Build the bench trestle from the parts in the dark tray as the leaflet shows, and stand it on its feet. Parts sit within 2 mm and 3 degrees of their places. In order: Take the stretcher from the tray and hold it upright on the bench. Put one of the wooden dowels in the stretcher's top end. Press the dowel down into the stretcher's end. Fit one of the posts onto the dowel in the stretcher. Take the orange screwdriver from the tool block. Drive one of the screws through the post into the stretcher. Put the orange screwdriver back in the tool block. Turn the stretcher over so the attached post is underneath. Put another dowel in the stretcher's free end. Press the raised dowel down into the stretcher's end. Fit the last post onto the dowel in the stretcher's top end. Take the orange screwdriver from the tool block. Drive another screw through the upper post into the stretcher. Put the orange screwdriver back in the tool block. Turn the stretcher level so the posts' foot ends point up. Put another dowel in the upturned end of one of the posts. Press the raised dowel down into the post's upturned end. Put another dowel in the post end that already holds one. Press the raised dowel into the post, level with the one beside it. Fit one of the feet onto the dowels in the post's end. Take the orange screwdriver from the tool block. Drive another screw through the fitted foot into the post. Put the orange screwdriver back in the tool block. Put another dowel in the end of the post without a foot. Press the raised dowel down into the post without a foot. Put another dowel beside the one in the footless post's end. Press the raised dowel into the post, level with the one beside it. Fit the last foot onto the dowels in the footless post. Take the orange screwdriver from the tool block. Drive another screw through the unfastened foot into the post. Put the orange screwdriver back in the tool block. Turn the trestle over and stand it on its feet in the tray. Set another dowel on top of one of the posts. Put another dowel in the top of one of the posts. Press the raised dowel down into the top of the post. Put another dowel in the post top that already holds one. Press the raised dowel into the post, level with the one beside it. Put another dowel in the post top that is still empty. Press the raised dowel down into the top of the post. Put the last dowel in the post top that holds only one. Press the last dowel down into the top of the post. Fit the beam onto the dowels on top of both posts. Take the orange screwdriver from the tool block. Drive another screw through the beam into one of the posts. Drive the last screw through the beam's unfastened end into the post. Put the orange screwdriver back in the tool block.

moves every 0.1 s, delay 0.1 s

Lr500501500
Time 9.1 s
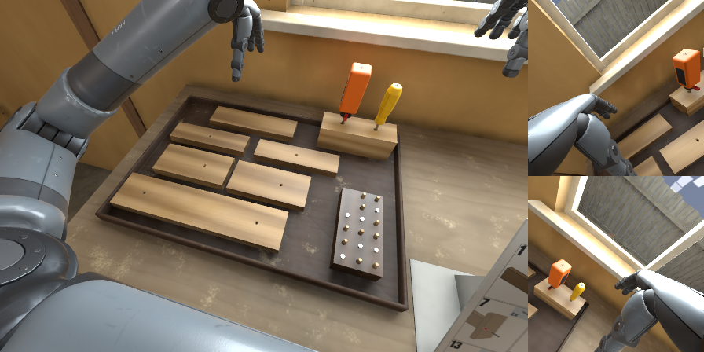C553 R586540346500600500528500596096t517487622i529606624m506607625r482607621e622534256 L490561375499600500472499404096t517513622i529394623m506393625r482393621e414564321

L500507504497500501500t500499500r500505500
L501519510493500502500t500487503i500507502m500504500
L502531517489500503500t500498501i500502501m500503500r500502500
L502539522486500504500t500499500i500502501m500504500
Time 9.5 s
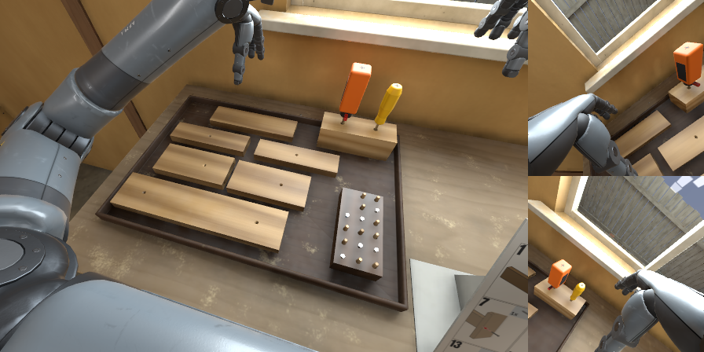C553 R586540346500600500528500596096t517487622i529606624m506607625r482607621e622534256 L490565377498600495472494404096t517509623i529396624m506394625r482397621e416564322

L502544524485501505500t500503499
L502544524485501505500m500501500
L502544524485500504500
L502544524485500504500
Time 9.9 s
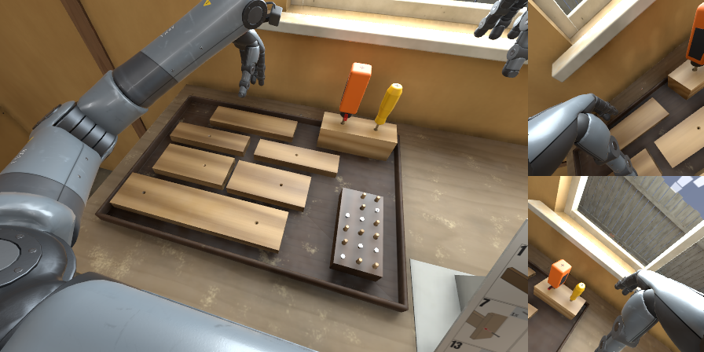C553 R586540346500600500528500596096t517487622i529606624m506607625r482607621e622534256 L490585387490595469473468409094t517509623i529399625m506398625r482397621e423566325

L501537519487500504500
L501525513492500503500
L501514508496500502500
L500507504
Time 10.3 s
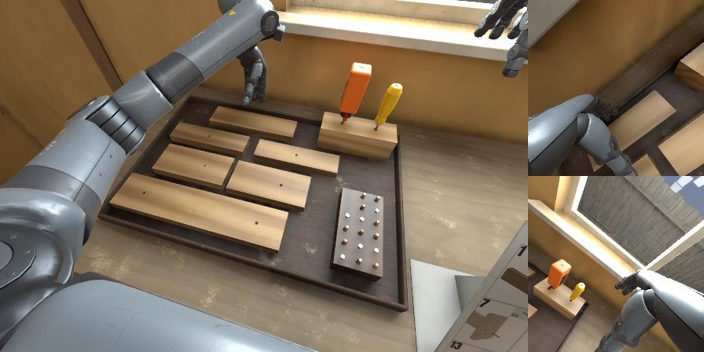C553 R586540346500600500528500596096t517487622i529606624m506607625r482607621e621534256 L490599394486587453475451416094t517509623i529399625m506397625r482397621e434566328

L500503501500500500500
hold
hold
L499504500
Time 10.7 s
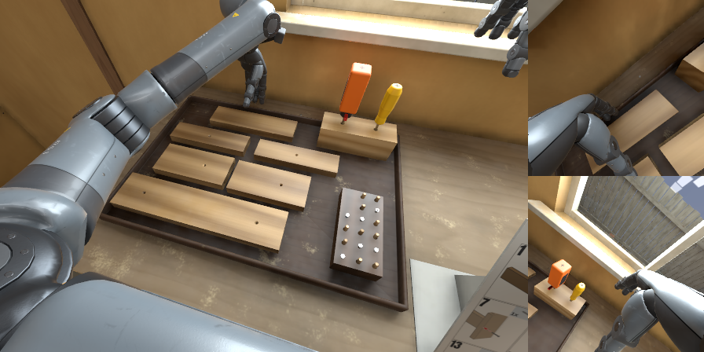C553 R586540346500600500528500596096t517487622i529606624m506607625r482607621e622534256 L491600395486587452475450417094t517509623i529399625m506397625r482397621e436566329

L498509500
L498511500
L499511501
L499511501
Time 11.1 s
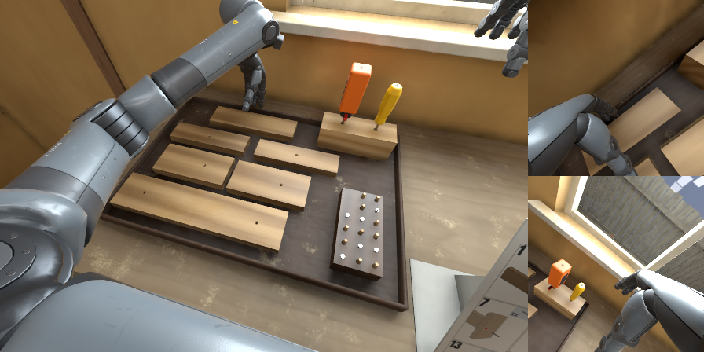C553 R586540346500600500528500596096t517487622i529606624m506607625r482607621e622534256 L490604395486587453475450417094t517509623i529399625m506397625r482397621e436567328

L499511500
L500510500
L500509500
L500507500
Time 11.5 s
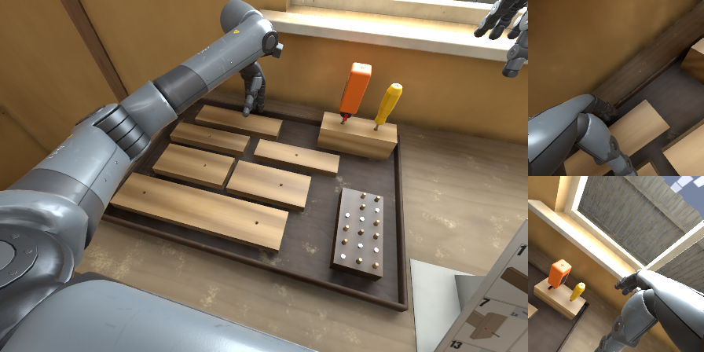C553 R586540346500600500528500596096t517487622i529606624m506607625r482607621e622534256 L490608395486587453475450417094t517509623i529399625m506397625r482397621e436569328

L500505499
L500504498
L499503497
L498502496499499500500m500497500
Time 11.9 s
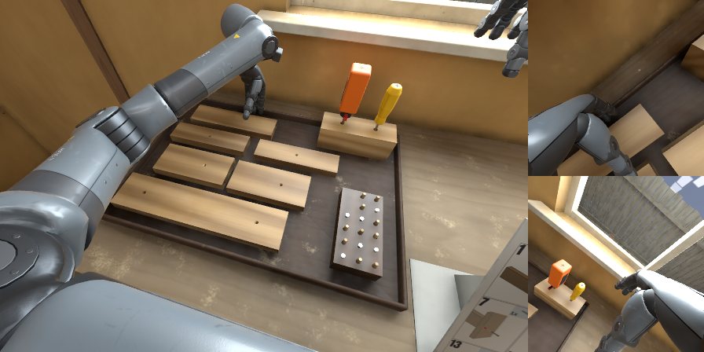C553 R586540346500600500528500596096t517487622i529606624m506607625r482607621e622534256 L490610395486587453475451416093t517509623i529399625m506399625r482397621e435570328

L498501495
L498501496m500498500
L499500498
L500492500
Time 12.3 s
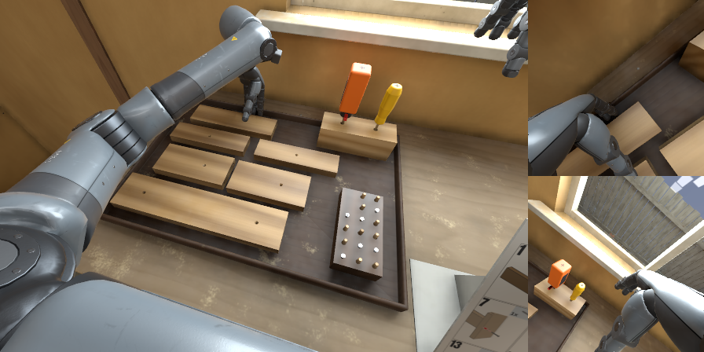C553 R586540346500600500528500596096t517487622i529606624m506607625r482607621e622534256 L489610393486587453476451416094t517509623i529399625m506396625r482397621e434571327

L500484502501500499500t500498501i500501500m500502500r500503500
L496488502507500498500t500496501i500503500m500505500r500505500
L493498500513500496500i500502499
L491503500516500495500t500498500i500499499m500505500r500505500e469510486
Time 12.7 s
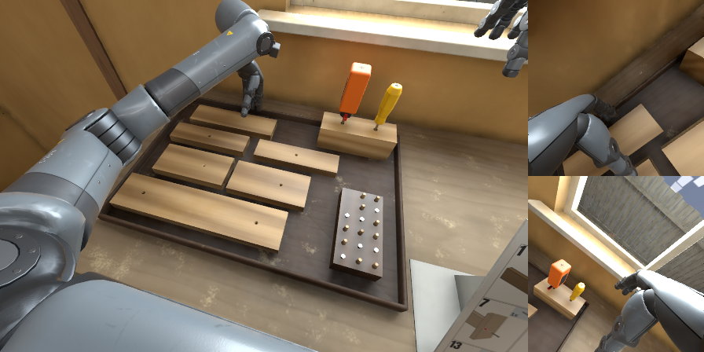C553 R586540346500600500528500596096t517487622i529606624m506607625r482607621e621534256 L488606394488590459475457413087t517505624i528404627m506400625r483401621e431570326

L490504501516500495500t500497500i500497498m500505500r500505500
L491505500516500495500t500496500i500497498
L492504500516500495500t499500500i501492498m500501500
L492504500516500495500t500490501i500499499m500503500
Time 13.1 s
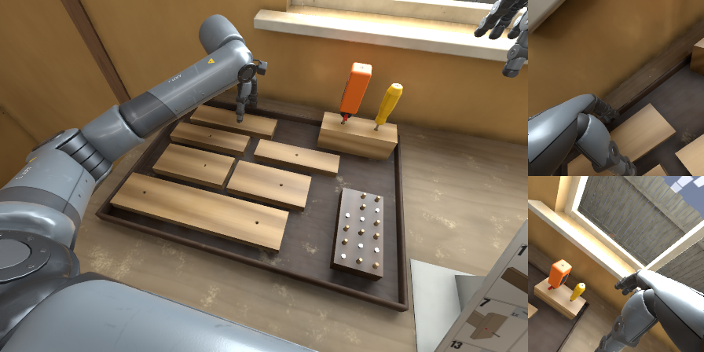C553 R586540346500600500528500596096t517487622i529606624m506607625r482607621e622534256 L485608394495598482472482406079t517502624i528406627m506405625r483406621e419575319

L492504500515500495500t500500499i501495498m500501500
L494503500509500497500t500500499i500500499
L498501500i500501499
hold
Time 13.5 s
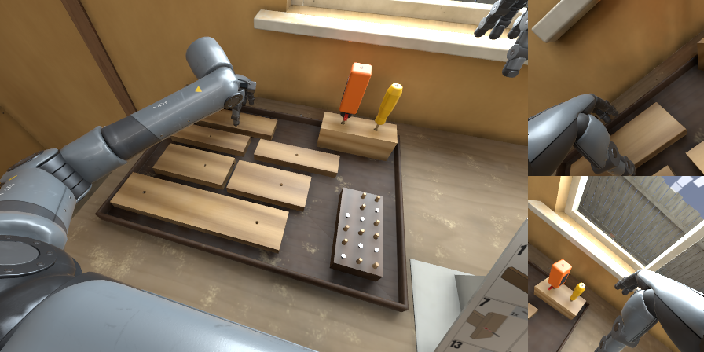C553 R586540346500600500528500596096t517487622i529606624m506607625r482607621e622534256 L483609395500600500472500404079t517500624i528402625m506406625r483406621e410579312

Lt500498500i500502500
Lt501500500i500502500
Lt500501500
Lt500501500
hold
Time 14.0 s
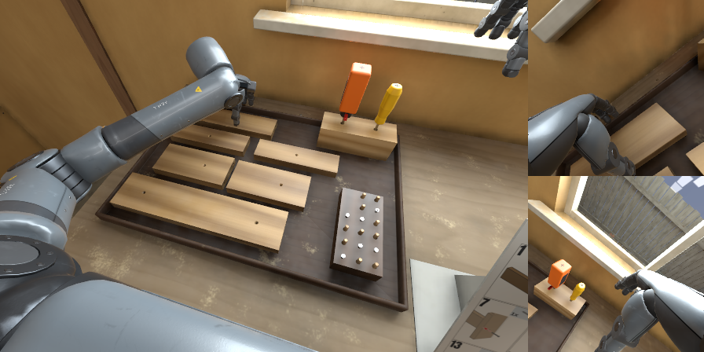C553 R586540346500600500528500596096t517487622i529606624m506607625r482607621e622534256 L483609395500600500472500404078t517501623i528406625m506406625r483406621e410579312

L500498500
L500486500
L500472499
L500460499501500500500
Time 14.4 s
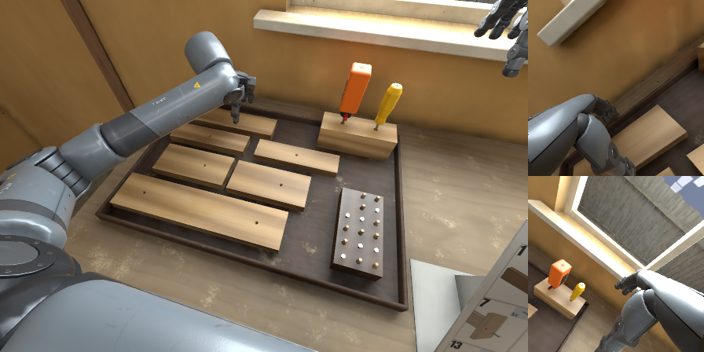C553 R586540346500600500528500596096t517487622i529606624m506607625r482607621e622534256 L483605395500600500472500404078t517501623i528406625m506406625r483406621e410578312

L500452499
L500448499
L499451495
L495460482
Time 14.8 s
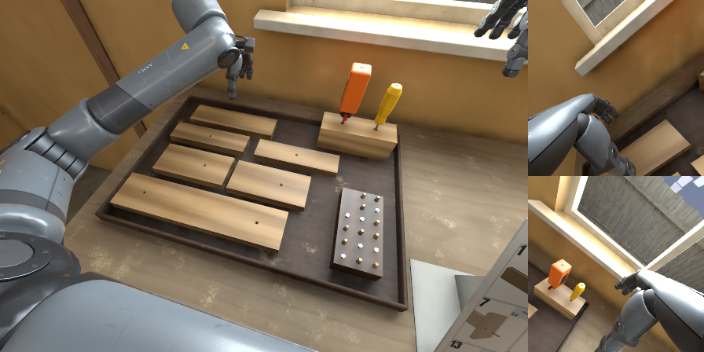C553 R586540346500600500528500596096t517487622i529606624m506607625r482607621e622534256 L482588395500600501472501404078t517501623i528406625m506406625r483406621e411572316

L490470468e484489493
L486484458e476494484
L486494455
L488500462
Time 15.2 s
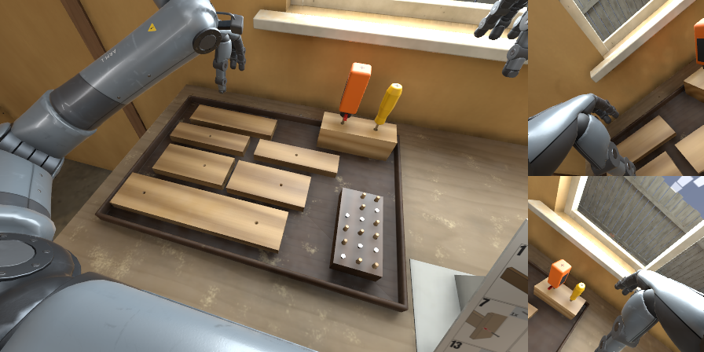C553 R586540346500600500528500596096t517487622i529606624m506607625r482607621e622534256 L478574381500600501472501404078t517501623i528406625m506406625r483406621e405567314

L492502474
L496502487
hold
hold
